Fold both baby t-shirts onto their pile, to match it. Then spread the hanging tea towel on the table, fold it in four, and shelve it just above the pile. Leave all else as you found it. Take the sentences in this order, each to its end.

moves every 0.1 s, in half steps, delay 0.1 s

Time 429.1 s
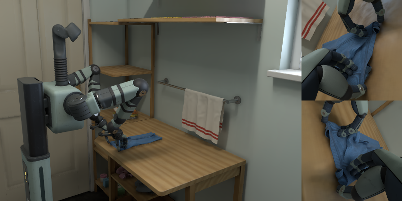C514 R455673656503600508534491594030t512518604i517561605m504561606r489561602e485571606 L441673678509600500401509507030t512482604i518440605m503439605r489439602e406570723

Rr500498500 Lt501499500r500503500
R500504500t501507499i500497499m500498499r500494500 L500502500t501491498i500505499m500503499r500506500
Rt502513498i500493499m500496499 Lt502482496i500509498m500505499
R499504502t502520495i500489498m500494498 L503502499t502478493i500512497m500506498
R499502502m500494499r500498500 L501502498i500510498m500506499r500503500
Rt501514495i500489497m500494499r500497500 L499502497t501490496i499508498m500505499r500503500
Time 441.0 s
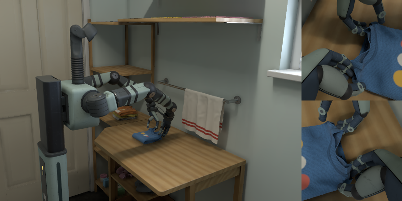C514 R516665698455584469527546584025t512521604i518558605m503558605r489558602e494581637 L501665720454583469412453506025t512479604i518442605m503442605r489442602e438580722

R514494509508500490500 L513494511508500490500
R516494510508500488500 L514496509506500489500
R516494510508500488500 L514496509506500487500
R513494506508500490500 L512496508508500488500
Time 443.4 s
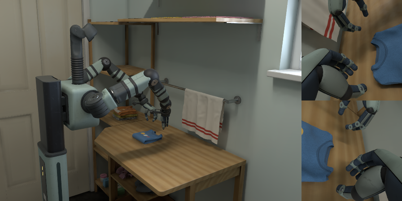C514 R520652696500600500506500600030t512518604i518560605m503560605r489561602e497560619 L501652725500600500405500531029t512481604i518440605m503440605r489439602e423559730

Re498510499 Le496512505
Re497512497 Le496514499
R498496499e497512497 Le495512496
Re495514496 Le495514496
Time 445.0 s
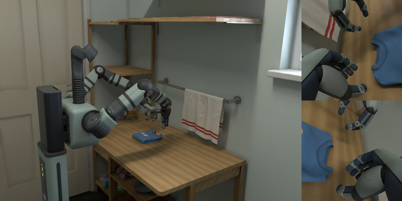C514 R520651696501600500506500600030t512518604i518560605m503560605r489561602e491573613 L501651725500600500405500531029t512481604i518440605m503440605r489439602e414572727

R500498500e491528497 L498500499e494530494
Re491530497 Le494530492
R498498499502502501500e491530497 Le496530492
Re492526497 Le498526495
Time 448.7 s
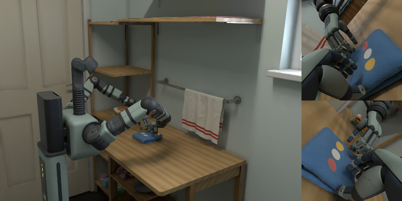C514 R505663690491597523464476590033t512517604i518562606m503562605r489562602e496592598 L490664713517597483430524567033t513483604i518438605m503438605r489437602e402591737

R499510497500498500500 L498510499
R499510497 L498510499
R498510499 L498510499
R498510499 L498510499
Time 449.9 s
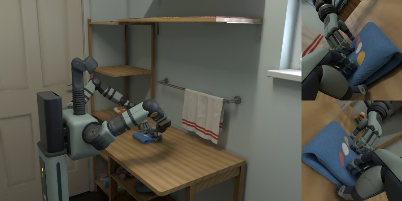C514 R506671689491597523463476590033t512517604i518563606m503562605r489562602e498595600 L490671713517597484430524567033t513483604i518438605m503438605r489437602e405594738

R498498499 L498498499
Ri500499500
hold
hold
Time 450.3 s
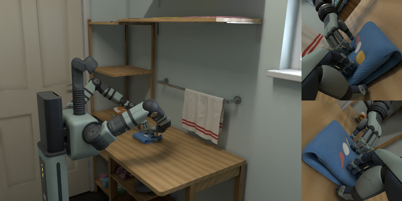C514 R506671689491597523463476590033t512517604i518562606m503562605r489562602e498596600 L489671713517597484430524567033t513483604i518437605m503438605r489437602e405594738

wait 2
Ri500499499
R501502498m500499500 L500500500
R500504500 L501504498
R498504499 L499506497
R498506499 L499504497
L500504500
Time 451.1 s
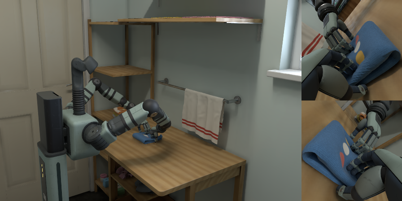C514 R506671690491597523463475590032t512517604i518562605m503562605r489562602e498596600 L490672713517597484430524567033t513483604i518438605m503438605r489437602e405594738

Rt501499501i500500501
hold
Ri500501501 L501504498r500501500
R498506499t500501500i500499500r500498500 Lt500498500i500502500m500502500r500502500
R497506501t501505499i500497499m500498500r500494500 Lt500494500r500505500
Rt500502500i500498500r500498500 L501504498t501486498i500506499m500504499
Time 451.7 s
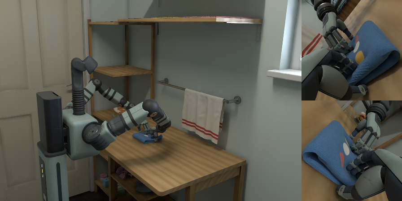C514 R506671690491597523463476590032t512517605i518562606m503562605r489562602e498596601 L490672713517597484430524567033t513484604i518438605m503438605r489438602e406595738

Rt500501500i500499500m500499500 Lt501479494i499511497m500506498r500504500
Rt500501500i500497500m500497500r501500500 Lt501484495i500510498r500504500
R498504499t500508498i500495499m500497499r500496500 L499500497t501486495i500510498m500506499r500504500
R497504501t501517496i500491498m500495499r500495500 L501502498t500496500i500505500r500504500
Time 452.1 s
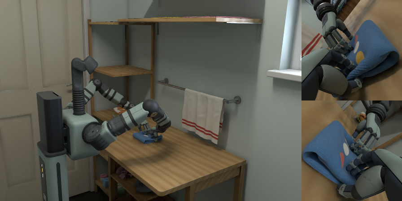C514 R505671690491597523463476590028t513519604i518560605m503561605r489560602e498596601 L490673713517597484430524567009t514466600i517446603m503443604r489443602e406595738

Rt502521494i499488497m500493498 Lt500501501i500503500r500504500
Rt501514496r500497500 L498504499t499503502i500502500m500502500r500504500
R499504497t500504499i500495499m500496499r500497500 Lt500504502i500501500m500502501r500504500
R499506497t500498501i500498500m500497500r500496500 L498504499500500500500t500505502i500500501m500501501
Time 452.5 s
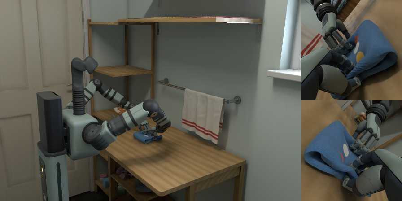C514 R505671690491597523463475590006t514536601i517552604m503556604r489555602e498596601 L490673713517597483430524567007t514466601i518448604m503446604r489447603e406595738

Rt500496502i500499501m500498501 Li500499501
Rt500495502i500500501r500497500 Lt500503501r500503499
R501506498t500496502r500497500 Lt500502501
Rt500497501 L498506499t500502501
Rt500497501
Ri500501500 Lt500502500i500499500r501500500
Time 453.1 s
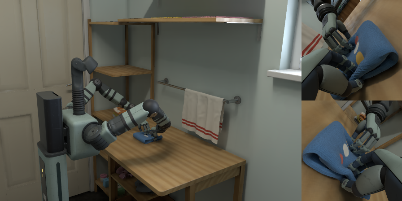C514 R505671691491597523463475589011t513530603i517552605m503555605r489551602e499596601 L490673713518597483430524567013t513472604i518447605m503446605r489450602e406595738

R499508497t499496500i500502500m500500501r500502500 L501504498t500503500i500498500m500499500r500497500
Rt499495501i500503501m500501501r500505500 Lt500505501i500497501m500498501r500494500
R499506497t500497501i500501501m500499501r500504500 Lt500502501i500498501m500499501r500496500
R498506499i500501501m500499500 Lt500499500i500499500r500499500
Rm500499500r500499500 Lt500494499i500503500m500502500r500504500
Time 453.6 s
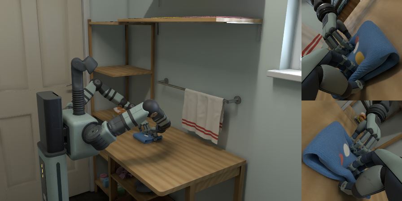C514 R505671690491597523463475589016t513525604i517553605m503555605r489554602e498596601 L491673712518597483430524567016t513474604i518446605m503445605r489446602e407595738

Rt500501500i501500500r500498500 L501506498t501488496i500507498m500504498r500505500
R497506501t501509498i500496499m500497500r500494500 L501504498t502481493i500511497m500506498
Rt502517495i500492498m500495499 Lt502483493m500506498r500503500
Rt502519493i499490497m500494498 L498504499t501489496
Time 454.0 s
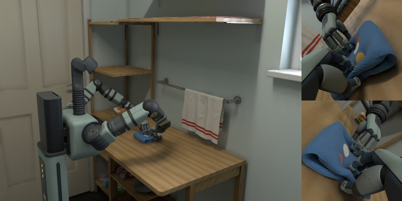C514 R505671691491597523463475589011t513528604i518551605m503553605r489551603e498596601 L491673712518597483430524567004t513465602i518449605m503448604r489450602e407595738

Rt502517493i500490496m500494498r500497499 Lt501488495i499510497m501505499
Rt502516493i500489496 L499504497t502487494i499511496r500502500
R498506499 Lm500506498
Rt502516493i499489496m500495498r500497500 L499504497t502486494i499511496m500506498r500503500
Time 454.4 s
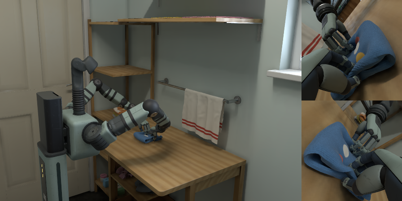C514 R505671691491597523463475589004t513533603i518549605m503551604r489549602e498596602 L491673712518597483430524567002t513464602i518449605m504449604r489451603e407595738

R498506499t502517493 L499504497
R498506499 L501504498
Ri499488496m501495499 Li500512496
R498508499
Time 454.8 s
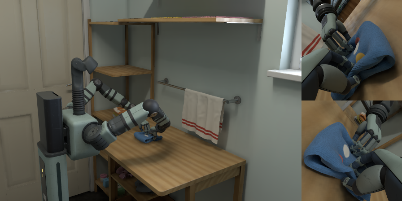C514 R505671692491597523463475589004t513533603i517550605m503550604r489548603e498596602 L491673712518597483430524567002t513464602i517449605m503450604r489453603e407595738

Rr501498499 Lm500506498
R500506500t502518492m500495498r501497499 Lt502485493
L499506497r500502499
Ri500488495
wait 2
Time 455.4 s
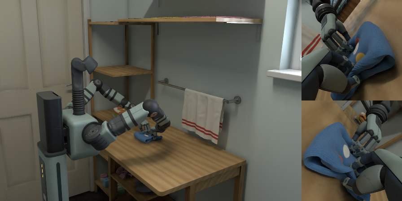C514 R505671692491597523463475589004t513533603i517549605m503549604r490547603e498596602 L492673711518597483430524567002t513464602i518450605m503450604r489453602e407595738

hold
R499502497 L498500499
R499496497 L498494499
R499490497499500502500 L498488499498500499500
R499484497501500503500 L498482499
R499480497504500501500 L498478499497500497500
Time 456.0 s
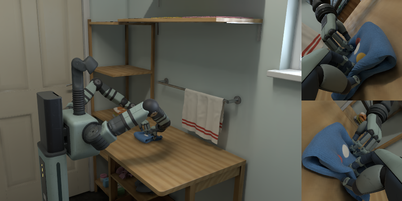C514 R505670692490597523463475590003t513533603i518549605m503549604r490547603e498596602 L492672712518597483430525567001t513464602i518450605m503450604r489454602e407595738

R499476497 L498476499
R498476499502502501500 L498474499499500497500
R498476499504502501500 L498474499497500497500i499512495
R498476499 L498476499
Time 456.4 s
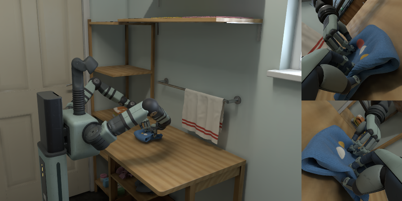C514 R505666691490596524464473589003t513533603i518549605m503549604r490547603e497594600 L492667712519596482430527567001t513464602i518450605m503451604r489454602e405593738

R500478500502500501500 L498476499499500497500
R500480500502500501500t502518492 L498478499499500497500
R499480497504500501500 L498480499
R499482497 L497482501498500499500
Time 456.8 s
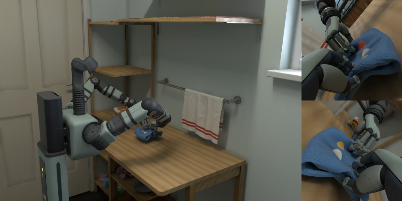C514 R505662692489596526464471589003t513533603i518549605m503549604r490547603e497593598 L491662712521596480431529566001t513464602i518450605m503451604r489454602e403592738

R499486497 L498486499498500499500
R498492499 L498492499
L498496499
hold
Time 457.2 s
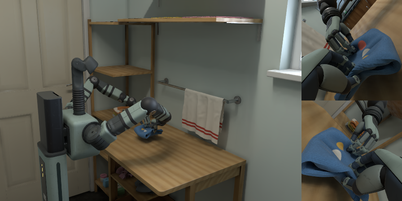C514 R505659691489595528464470589003t513533603i518549605m503549604r490546603e496592597 L491659712521595479431530566001t513464602i518450605m503451604r489454602e402591738

hold
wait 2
Le499510508
Le492520518
Le490526522
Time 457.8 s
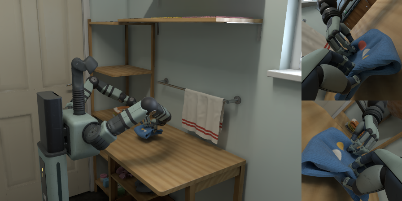C514 R505659691489595527464470589003t513533603i518549605m503549604r490546603e496592597 L491659712521595479431530566001t513464602i518450605m503451604r489454602e401592738

Le490528522
R499494502 L497496501
R498488506 L496488505e494512511
R494482511502502501500 L496480511501502498500e494506506
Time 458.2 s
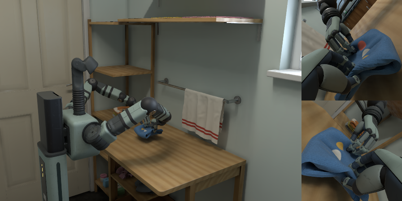C514 R505658692489595527464470589003t513533603i518549605m503549604r490547603e496592597 L491659712521595479431530566001t513464602i518450605m503451604r489454602e399596742

R491478514 L494478517
R492474516500502500500 L492476518500502500500
R492472518500502500500 L492474518500502500500
R491472520500502500500 L493474521500502500500
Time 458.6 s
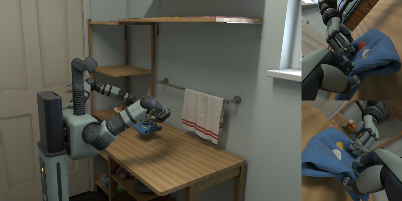C514 R504654695489595528466470589003t513533603i518549605m503549604r490547603e495591599 L490654716521595478432530567001t513464602i518450605m503451604r489454602e396596743

R490476522500502500500 L492476523500502500500
R490478524500504500500 L492478525500504500500
R489484526 L491482526
R488486528500504500500 L490486528500504500500
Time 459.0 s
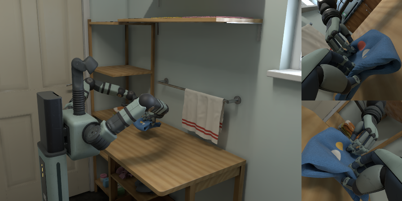C514 R502649700489595528467470590003t513533603i518549605m503549604r490547603e493589602 L489650721521595478434531568001t514464602i518450605m503451604r489454602e394595744

R488490528 L490488530
R490488530503504499500 L491490533500502500500
R487490532503504499500 L491490533500504500500
R487488532500504500500 L489490532
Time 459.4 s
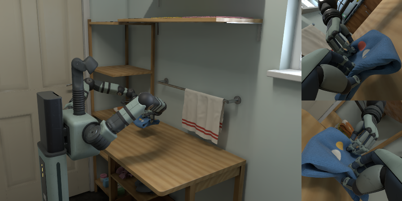C514 R499647707490595529470470590003t513533603i518549605m503549604r490547603e492588606 L487647728521595477435531570001t514464602i518450605m503451604r489454602e393596744

R487490532500504500500 L491490533500504500500
R486490533500504500500 L490490535500504500500
R486490533501504498500 L490492535500504500500
R488492534501504498500 L490492537500504500500
